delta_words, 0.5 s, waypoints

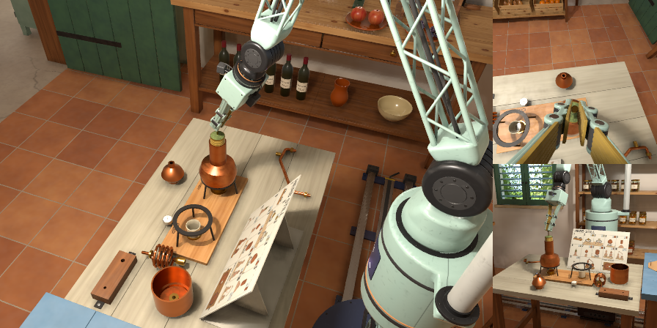R -63 863 1071, -36 90 26, 59 0 81, 12. Camera 1195, 2 70 72, 100 -3 0

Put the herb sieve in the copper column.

R down 13 close 12
